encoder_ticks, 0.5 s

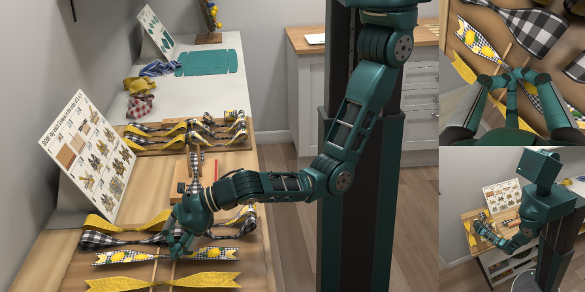R joints 57 23 86 -42 -51 -138, 309 -537 899, -1 -52 -86, 1 86 -52, 0, tips 0 1 148, 10 6 154, -10 6 154. Torso joints 669. Base. Camera 1305 -369 1633, -90 -4 -42, -1 100 -7
2698,2314,3032,1565,1470,479,0,0,1,148,10,6,154,-10,6,154,669,0,0,2048

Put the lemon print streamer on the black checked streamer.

2698,2323,3063,1587,1440,444,19,0,13,140,-18,-10,131,18,-10,131,669,0,0,2048
